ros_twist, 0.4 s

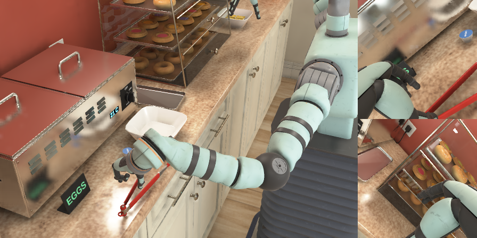R 361 -106 299, 0 0 -100, 100 0 0, 81, tips 13 -10 103, 18 89 104, 3 90 105. L 442 617 75, 0 -17 -99, -100 0 0, 30, tips 13 -10 104, 13 -68 105, 5 -37 62. Camera 7 1293 806, 33 -76 -56, -92 -40 0

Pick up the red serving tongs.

right_twist: {linear: {x: 0.000, y: 0.000, z: 0.000}, angular: {x: 0.00, y: 0.00, z: 0.00}}
right_gripper: {position: 0.081}
right_thumb: {thumb_x: 0.000, thumb_y: 0.000, thumb_z: 0.000}
right_index: {index_x: 0.000, index_y: 0.000, index_z: 0.000}
right_middle: {middle_x: 0.000, middle_y: 0.000, middle_z: 0.000}
left_twist: {linear: {x: -0.003, y: 0.002, z: -0.038}, angular: {x: 0.00, y: 0.00, z: 0.00}}
left_gripper: {position: 0.026}
left_thumb: {thumb_x: 0.000, thumb_y: -0.016, thumb_z: -0.001}
left_index: {index_x: 0.000, index_y: 0.014, index_z: 0.000}
left_middle: {middle_x: 0.000, middle_y: 0.000, middle_z: 0.000}
